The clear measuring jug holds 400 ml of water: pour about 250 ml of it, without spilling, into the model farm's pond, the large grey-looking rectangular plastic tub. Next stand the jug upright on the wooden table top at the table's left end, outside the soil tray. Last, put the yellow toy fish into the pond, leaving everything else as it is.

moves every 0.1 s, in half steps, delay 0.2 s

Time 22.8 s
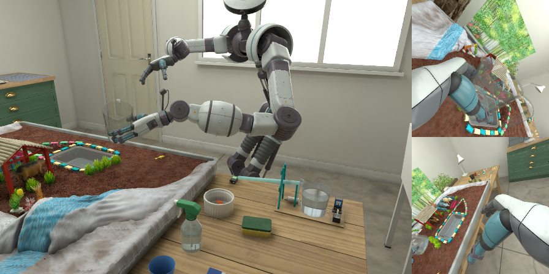C520 R426566661486564425406516531119t521486652i530630654m506630655e442533806 L415593536412526540534476591102t521507653i529384655m505386655e590585544

L613482408485512497500e600422480
L602480414485510497500e588416481
L592486425487508499500e574416484
L582486433489508498500e563420488
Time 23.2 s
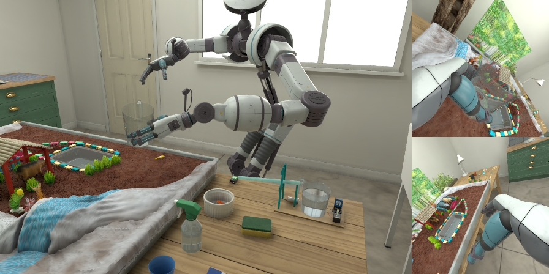C520 R426566661486564425406516531119t521486652i530630654m506630655e442533806 L439590517416532544542485590102t521507653i529384655m505386655e610569539

L580486433489506498500e556454502
L587488430489506496500e557516526
L599490427489504498500e557556543
L613490420491502498500e556566551
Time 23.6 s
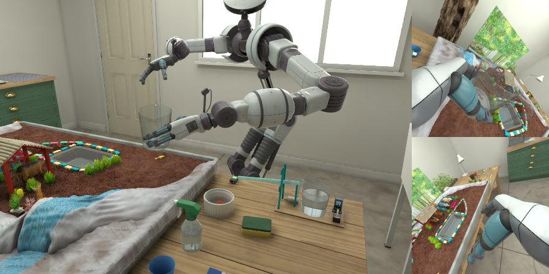C520 R426566661486564425406516531119t521486652i530630654m506630655e442533806 L454588506419537546546491588102t521507653i529384655m505386655e620559538

L626492413491500498500e553564554
L638494408491498498500e551558554
L642500411493494497500e548548551
L645502415496490499500e548538549
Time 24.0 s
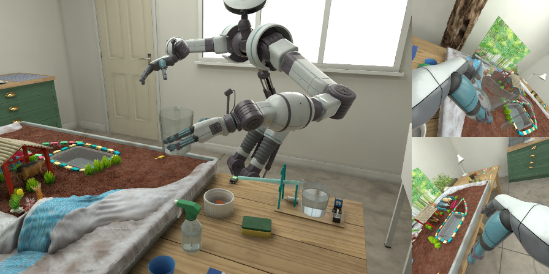C520 R426566661486564425406516531119t521486652i530630654m506630655e442533806 L479586488421542544547497588102t521507653i529384655m505386655e633573550

L646504419498486498500e545530547
L648508420498484498500e542524544
L649510422500482500500e540520540
L649512422500480500500e537516537
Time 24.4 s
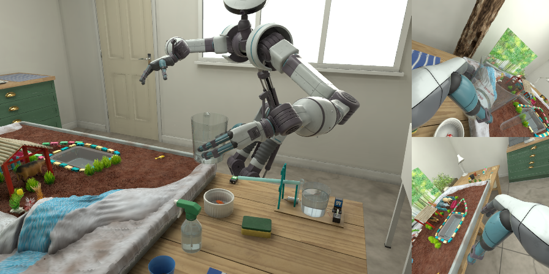C520 R426566661486564425406516531119t521486652i530630654m506630655e442533806 L508587472418544537541500591102t521507653i529384655m505386655e643580560

L649510424500480500500e530512532
L649510424500480500500e524508527
L649512424502480500500
L647516425502478500500
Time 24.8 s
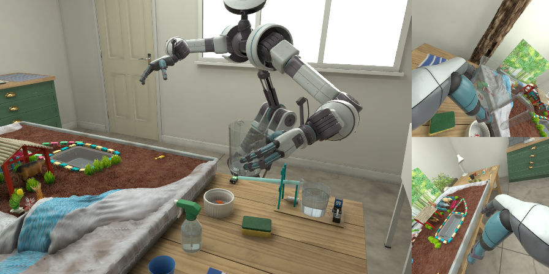C520 R426566661486564425406516531119t521486652i530630654m506630655e442533806 L538589456414544525528500596102t521507653i529384655m505386655e649583567

L645520425500478500500
L633540434500482498500
L612568443500484498500e490512500
L581598460500488500500e480524500
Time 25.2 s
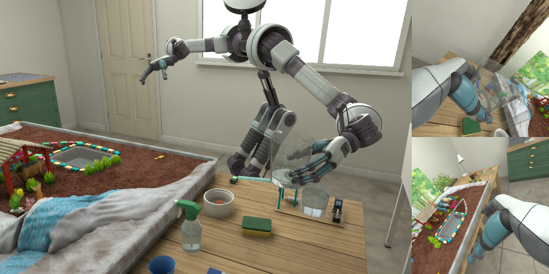C520 R426566661486564425406516531119t521486652i530630654m506630655e442533806 L567592441411544513515500599102t521507653i529384655m505386655e650584569

L550618475502492500500
L524624489
L509624496
L504614501500498498500
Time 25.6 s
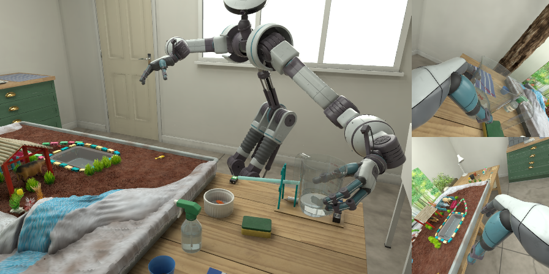C520 R426566661486564425406516531119t521486652i530630654m506630655e442533806 L581612433410543508509500600102t521507653i529384655m505386655e643590568

L500600502
L500576502
L500554502
L502532500
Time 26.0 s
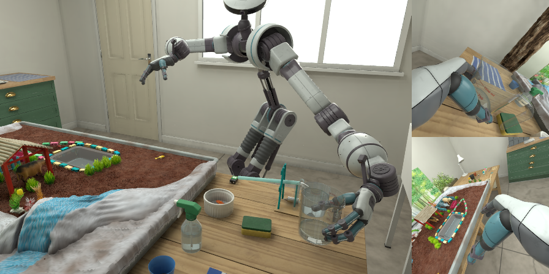C520 R426566661486564425406516531119t521486652i530630654m506630655e442533806 L581635433410543507508500600102t521507653i529384655m505386655e634597567

L502522500
L500510500
hold
L500500502
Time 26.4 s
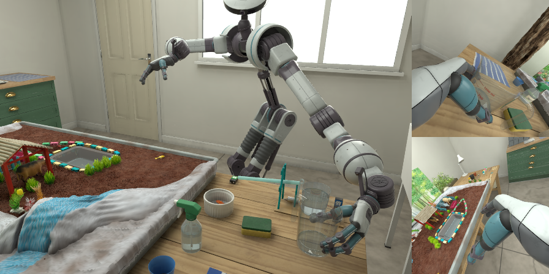C520 R426566661486564425406516531119t521486652i530630654m506630655e442533806 L581642433410544507508500600102t521507653i529384655m505386655e631598566

hold
hold
L502502500
L502506500
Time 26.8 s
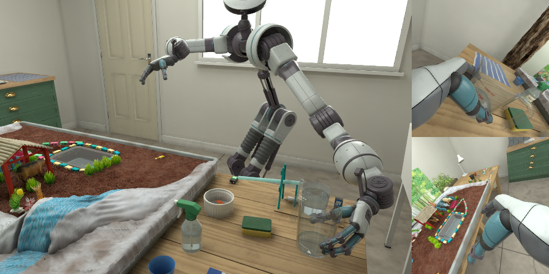C520 R426566661486564425406516531119t521486652i530630654m506630655e442533806 L581642433410544507508500600102t521507653i530384655m505386655e631598566

L502510500
L500500500
L500498500
hold
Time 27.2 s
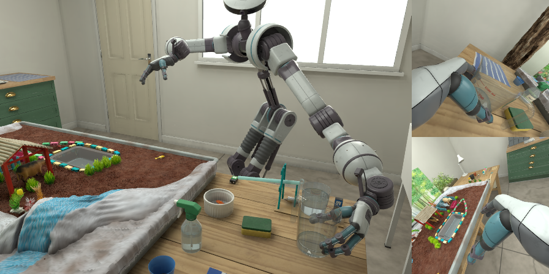C520 R426566662486564425406516531119t521486652i530630654m506630655e442534806 L581642433410544507508501600102t522508653i530385655m506387655e630598566

hold
hold
hold
Lt502478503i499513501m500508500
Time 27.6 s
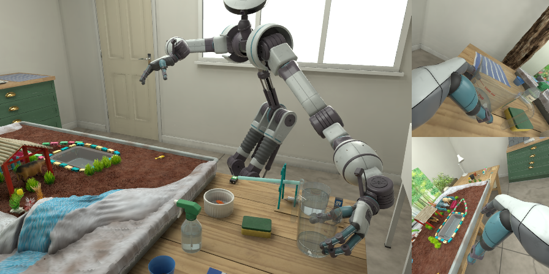C520 R426566661486564425406516531119t521486652i530630654m506630655e442534806 L581642433411544507508500600102t522508653i530385655m506387655e631598566

Lt501491502i500505501m500503500
Lt500501500i500499500m500499500
hold
Li500499500m500499500
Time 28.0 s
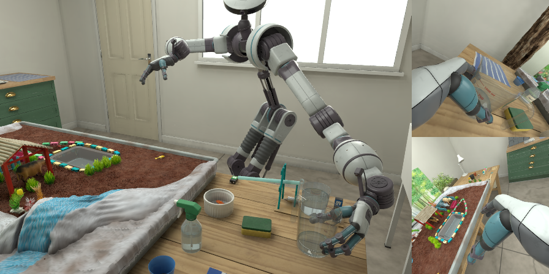C520 R426566661486564425406516531119t521486652i530630654m506630655e442533806 L581642433411544507508500600103t521509653i530384655m505386655e631598566

Lt501499500m500499500
Lt501501500i500498500m500497500
Lt501504499i500494500m500493500
Lt501508498i500494500m500487500
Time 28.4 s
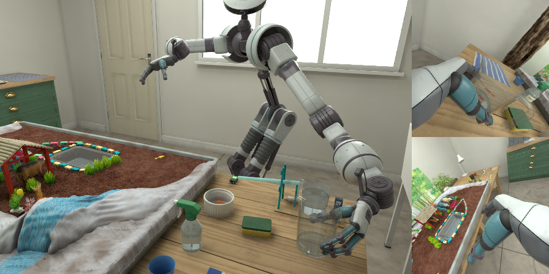C520 R426566661486564425406516531119t521486652i530630654m506630655e442533806 L581642433410544507508500600107t521511652i530382655m505385655e631598566

Lt500509496i500488497m500484498
Lt500510495i500489495m500485496
Lt499511493i500485492m500488494
Lt500506495i500490494m500492495
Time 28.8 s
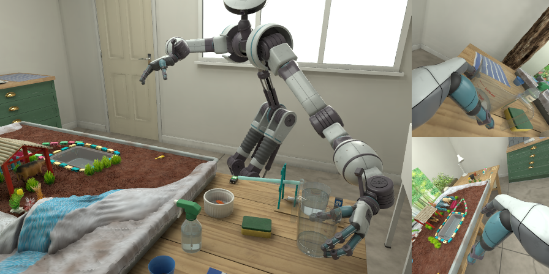C520 R426566661486564425406516531119t521486652i530630654m506630655e442533806 L581642433410544507508500600119t522519650i530371654m505369654e631598566

Lt500502498
Lt501498500i500499499
L512494499t501498501
L528484498t501499501
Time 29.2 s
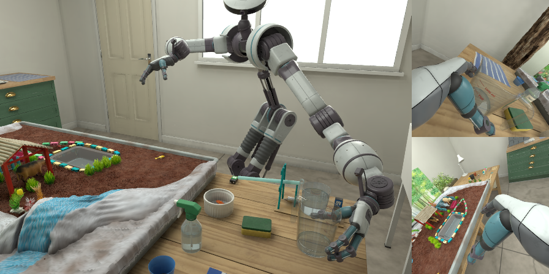C520 R426566661486564425406516531119t521486652i530630654m506630655e442534806 L581642433410544507508500600119t522527644i530359647m505359648e631598566

L546472496t499500500
L556464496t499500500
L558452495
L554440494
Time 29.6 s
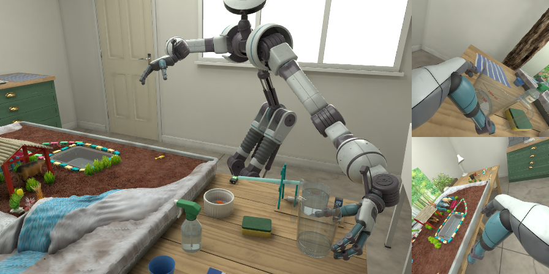C520 R426566661486564425406516531119t521486652i530630654m506630655e442533806 L588638432410544507508500600119t522525645i530360647m505359648e634595565

L544422494
L532410497
L520402498
L514404497e542464505
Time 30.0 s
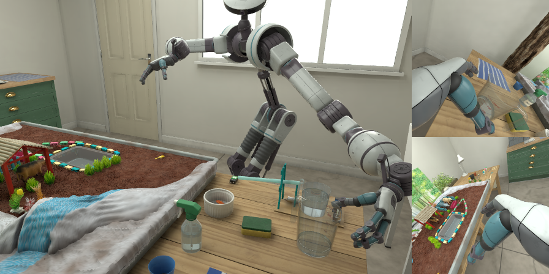C520 R426566661486564425406516531119t521486652i530630654m506630655e442534806 L598625432411544507508500600119t521525645i530360647m505359648e642589566

L510422498
L508446498
L504472499
hold
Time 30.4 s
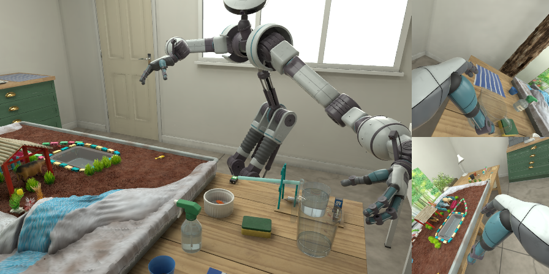C520 R426566661486564425406516531119t521486652i530630654m506630655e442534806 L601607431411545507508500600119t521525645i530360647m505359648e649583567

hold
hold
hold
L502500500t500499501i499501501m500505501
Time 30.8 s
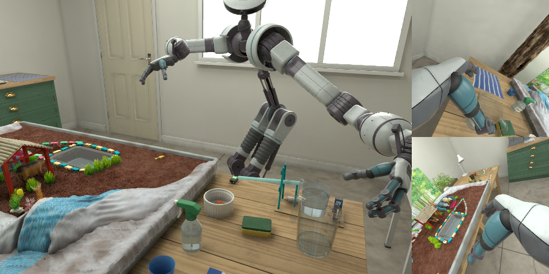C520 R426566661486564425406516531119t521486652i530630654m506630655e442534806 L602605431411544507508500600119t521525645i530360647m505359648e649583567

Lt500497503i496504503m500529500
L500500500t500492505i493508505m501569481
Lt500490506i493509505m503575454
Lt501491504i496508503m503550450
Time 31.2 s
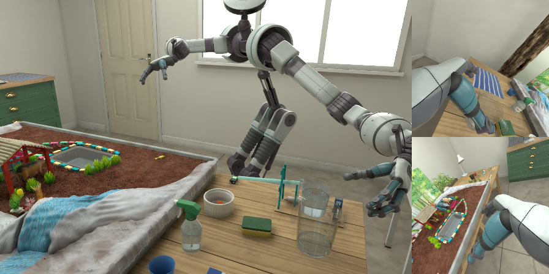C520 R426566661486564425406516531119t521486652i530630654m506630655e442534806 L602605431411544507508500600119t521523647i527362649m505379649e649583567

Lt500496502m502518469
hold
Lm500501494
hold
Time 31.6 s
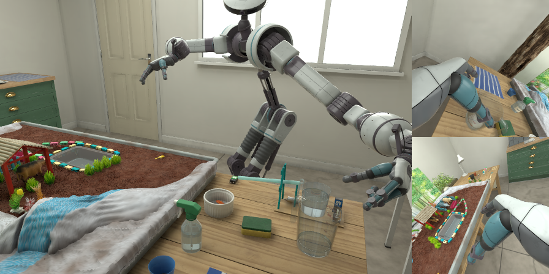C520 R426566661486564425406516531119t521486652i530630654m506630655e442534806 L602605431411544507508500600086t521514652i522370653m508445598e649583567

hold
hold
hold
L488496511498504498500t500496501i499509502
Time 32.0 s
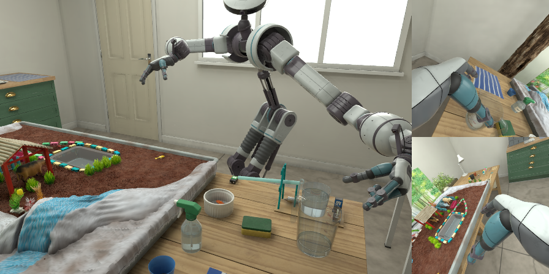C520 R426566661486564425406516531119t521486652i530630654m506630655e442534806 L602605431411544507508500600086t521514652i522371653m508445593e649583567

L473492524494508499500t500493502i499512502
L452486541491516498500t500490501i500513501
L434482555487522497500t500489500i500511500
L413474572482530494500t500490500i500510500
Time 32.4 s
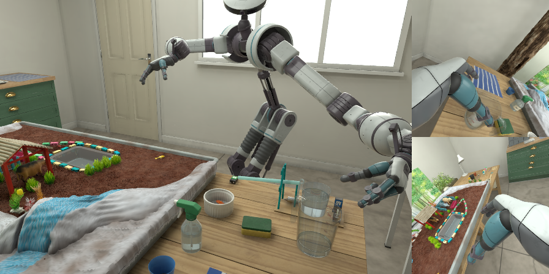C520 R426566661486564425406516531119t521486652i530630654m506630655e442534806 L598604434411545509511502599076t521509653i521381655m508445593e650585569

L402474585480536494500i500510499e509518525
L393468591480538494500t500497499i500511493
L393470593480538494500t500494500i501511488
L392468593480538494500t500491500i502509484
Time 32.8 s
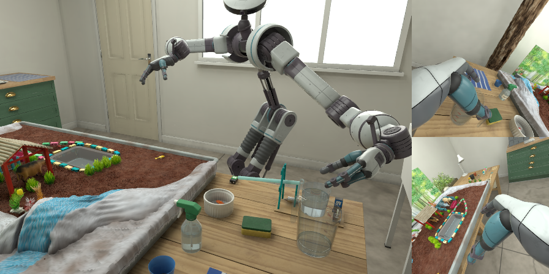C520 R426566661486564425406516531119t521486652i530630654m506630655e442534806 L581599450417551521532513594057t521498653i521395654m508445593e652589574

L392470593480540494500t501491498i503508488e494506501
L390470594480540494500t501490491i501503493e490502494
L390474594478542495500t502490485i501503498e485500487
L390480594478542495500t502490482i501502499e480500482
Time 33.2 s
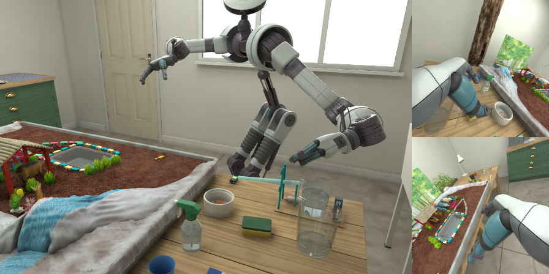C520 R426566661486564425406516531119t521486652i530630654m506630655e442534806 L560594469427560533555524580040t522488652i524409636m508445593e652590576

L387486592476542495500t501491488i500502500e474498475
L387494590476544495500t499498502i500505499m500500499e468496468
L387498590477546497500t500502501i500501500m501500500e463492461
L389506590475548497500t500499498e458490456
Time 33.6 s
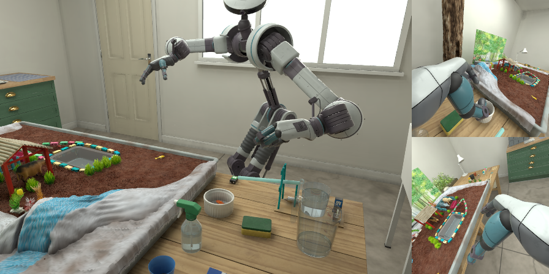C520 R426566661486564425406516531119t521486652i530630654m506630655e442533806 L538590488440569541576533556026t524475634i525411635m508445593e647590571

L388512588475548497500m500500501e450486452
L391520583474548495500t500497497e446484448
L393524581473548498500t500498499e441478445
L394530578473548498500
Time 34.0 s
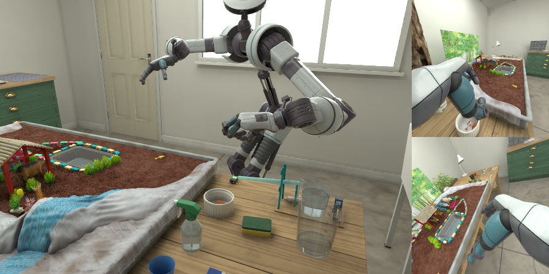C520 R426566661486565425406516531119t521486652i530630654m506630655e442534806 L519592504455577544589537527025t524474634i525412635m509445593e641588565

L398530578473548498500
L402532577475548497500
L404532574475546497500
L410528567477540499500e421464450
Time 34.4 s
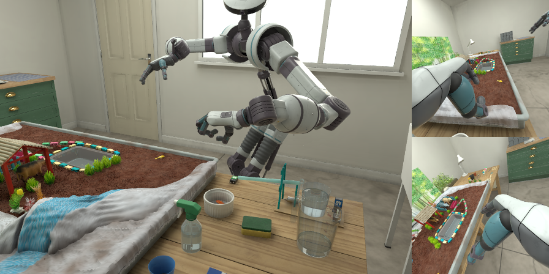C520 R426566661486565425406516532119t521486652i530630654m506630655e442534806 L496599522473588540592535484024t524473633i525412635m508445593e624582550

L421524560480536500500e427468459
L428522557480534500500
L428524557480534500500
L427524557481534498500e393552509
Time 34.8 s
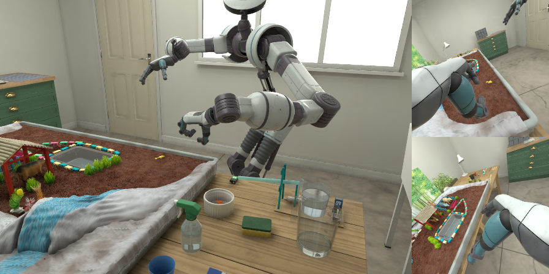C520 R426566661486565425406516532119t521486652i530630654m506630655e442533806 L480604533484593533585530457024t524472633i525412635m508445593e612577543

L421526560479536498500e378570523
L413530570477540499500e368554523
L408532575475544497500
L408538575475544497500
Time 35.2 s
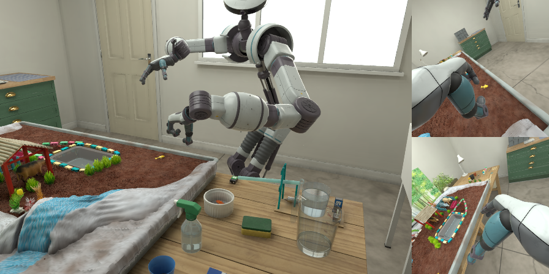C520 R426566661486565425406516532119t521486652i530630654m506630655e442534806 L464610546493598520570520431024t524472633i525412635m508445593e585587544

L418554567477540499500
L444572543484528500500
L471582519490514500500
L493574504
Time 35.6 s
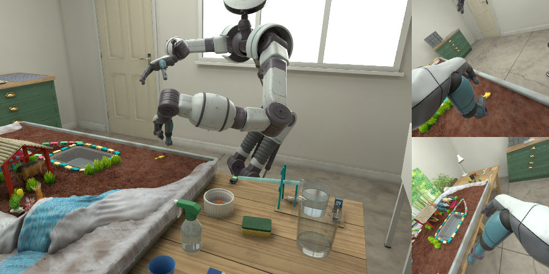C520 R426566661486564425406516531119t521486652i530630654m506630655e442533806 L446620560498600505546506412024t524472633i525412635m508445593e562591549

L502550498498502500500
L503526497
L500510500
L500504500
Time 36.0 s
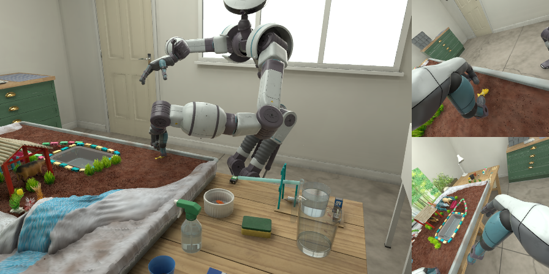C520 R426566661486564425406516532119t521486652i530630654m506630655e442533806 L444632560499600503543503410024t524472633i525412635m508445593e560594551

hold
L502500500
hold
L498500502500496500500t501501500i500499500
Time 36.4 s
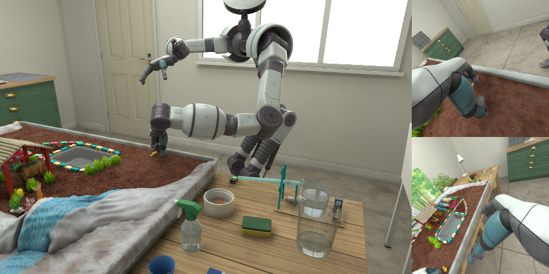C520 R426566661486564425406516531119t521486652i530630654m506630655e442533806 L444634560499600502543503410024t524472633i525412635m508445593e561594552

L497498503500492502500
L495496507500484502500t500501500
L492492510500476500500
L489492515500470500500
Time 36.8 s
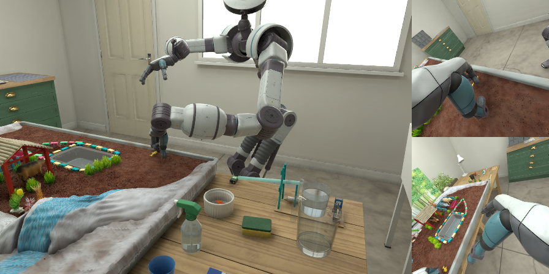C520 R426566661486564425406516531119t521486652i530630654m506630655e442533806 L444634561498600503546503411025t524473633i525411635m508445593e562595552

L489490517500466500500
L489492517500464502500
L487492517500464502500
L489496517500464502500
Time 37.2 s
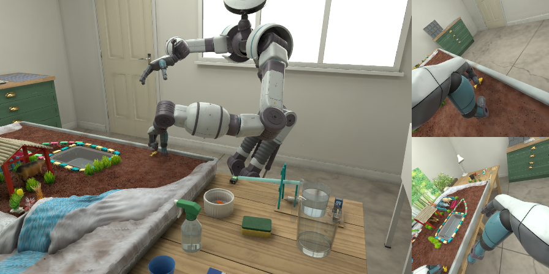C520 R426566661486564425406516531119t521486652i530630654m506630655e442533806 L442632564499600502564502423025t524473633i525411635m508445593e567596552

L489498517500464502500
L491502516500466502500
L491504516500466502500
L493506516500466500500
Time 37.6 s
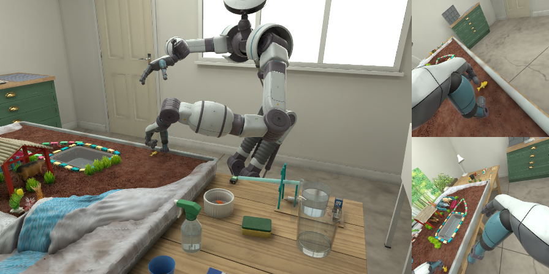C520 R426566661486564425406516531119t521486652i530630654m506630655e442533806 L439631567498600502582503442025t524473633i525411635m508445593e571599554

L493508516500464500500
L493506516498468500500
L494504511498474502500
L495502507498482502500
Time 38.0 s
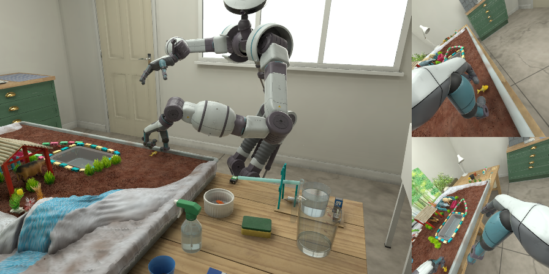C520 R426566661486564425406516531119t521486652i530630654m506630655e442533806 L438633570498600502593503464025t524473633i525411635m508445593e573603557

L499506504
L498504502500498500500
L500504500
hold
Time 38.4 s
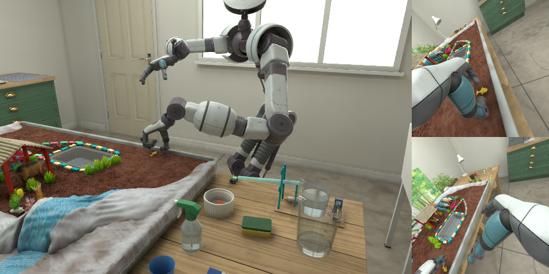C520 R426566661486564425406516531119t521486652i530630654m506630655e442533806 L437633571496600501597504475025t524473633i525411635m508445593e574604558

hold
hold
L498500500
L494504499
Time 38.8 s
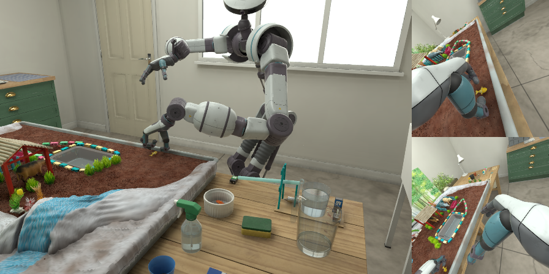C520 R426566661486564425406516531119t521486652i530630654m506630655e442533806 L437634571497600501597503475025t524473633i525411635m508445593e574604558

L492506500
L490508500
L490508500
L490508500498500498500
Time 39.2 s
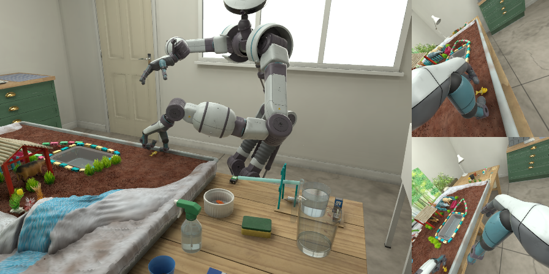C520 R426566661486564425406516531119t521486652i530630654m506630655e442533806 L436634571497600501597503475025t524473633i525411635m508445593e573605559

L492508500
L494508499
L498512500
L498512500
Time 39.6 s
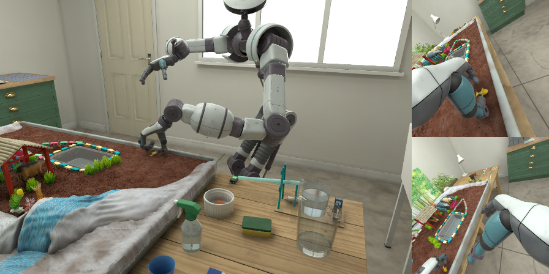C520 R426566661486564425406516531119t521486652i530630654m506630655e442533806 L434636571498600500597502475025t524473633i525411635m508445593e571605559

L500512500
L500508500
L500510500
L500510500
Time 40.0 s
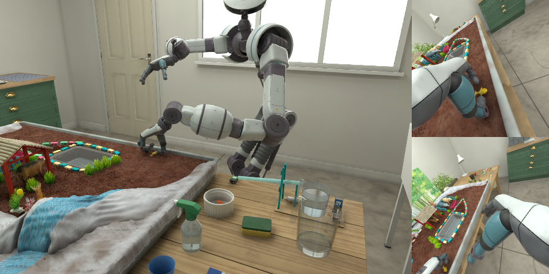C520 R426566661486564425406516531119t521486652i530630654m506630655e442533806 L434638571497600500597502475025t524473633i525411635m508445593e571606560

L500500500
hold
hold
hold
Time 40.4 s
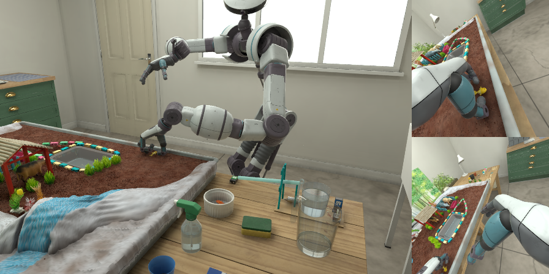C520 R426566661486564425406516531119t521486652i530630654m506630655e442533806 L434639571497600500597503475025t524473633i525411635m508445593e571606560

hold
hold
L500502500
hold
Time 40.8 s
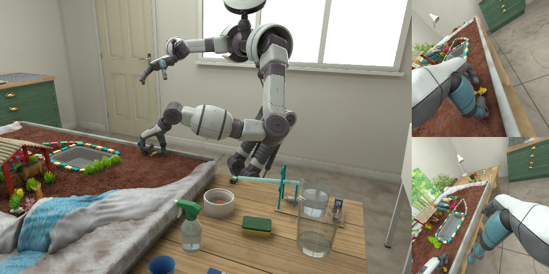C520 R426566661486564425406516531119t521486652i530630654m506630655e442533806 L433639571497600500597502475025t524473633i525411635m508445593e571606560

hold
L500504500t500496500i500503500
Lt500495500i500505500
hold
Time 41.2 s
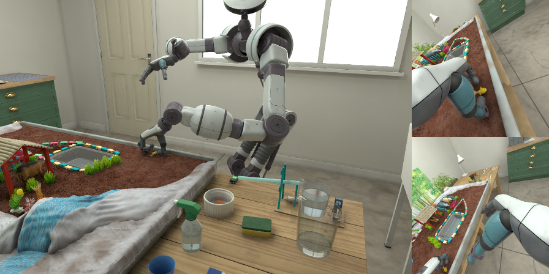C520 R426566661486564425406516531119t521486652i530630654m506630655e442533806 L433639571497600500597503475025t524473633i525411635m508445593e571606560

Lt500497500i500504500
L500502500t500498500i500504500
Lt500498500i500504500
Lt500497500i500504500
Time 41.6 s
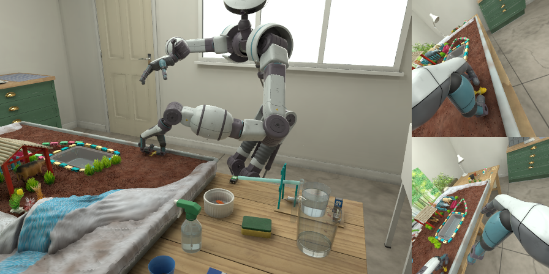C520 R426566661486564425406516531119t521486652i530630654m506630655e442533806 L433639571497600500597503475018t524469633i525416635m508445593e571606560

Lt500497500i500504500
Lt500496500i500504500
Li500504500
Lt500497500i500504500
